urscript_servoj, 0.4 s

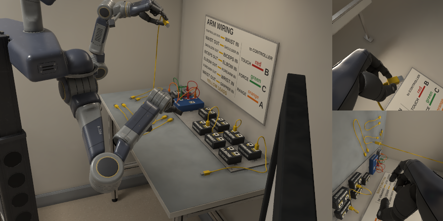R joints 95 58 -84 122 90 -51 -96, 461 -238 1052, 85 0 -53, 0 100 0, 23, tips 16 20 106, 16 74 107, 7 43 74, -10 40 66, -22 39 60. L joints 2 72 -23 102 41 -68 -10, 527 -60 1362, 72 -46 -52, -17 62 -77, 4, tips 17 -32 124, 16 -58 126, 7 -45 62, -10 -43 56, -22 -42 51. Torso joints 601. Base. Camera -330 -1183 1637, 56 71 -43, 79 -61 3
servoj([1.6652, 1.0057, -1.4584, 2.1243, 1.5775, -0.8877, -1.6813]) # right
rq_move(193) # right
set_thumb([0.016, 0.020, 0.106]) # right
set_index([0.016, 0.074, 0.107]) # right
set_middle([0.007, 0.043, 0.074]) # right
set_ring([-0.010, 0.040, 0.066]) # right
set_little([-0.022, 0.039, 0.060]) # right
servoj([0.0381, 1.2527, -0.3989, 1.7882, 0.7117, -1.1782, -0.1703]) # left
rq_move(245) # left
set_thumb([0.017, -0.032, 0.124]) # left
set_index([0.016, -0.058, 0.126]) # left
set_middle([0.007, -0.045, 0.062]) # left
set_ring([-0.010, -0.043, 0.056]) # left
set_little([-0.022, -0.042, 0.051]) # left
set_torso([0.601])
set_base([0.000, 0.000, 0.0000])

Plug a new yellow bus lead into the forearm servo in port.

servoj([1.6639, 1.0054, -1.4582, 2.1215, 1.5787, -0.8875, -1.6825]) # right
rq_move(192) # right
set_index([0.016, 0.074, 0.108]) # right
servoj([0.0372, 1.2527, -0.3995, 1.7855, 0.7119, -1.1768, -0.1720]) # left
rq_move(255) # left
set_thumb([0.017, -0.050, 0.118]) # left
set_index([0.019, -0.041, 0.119]) # left
set_middle([0.007, -0.044, 0.063]) # left
set_ring([-0.010, -0.043, 0.055]) # left
set_little([-0.021, -0.042, 0.051]) # left
set_base([0.023, 0.053, -0.1563])
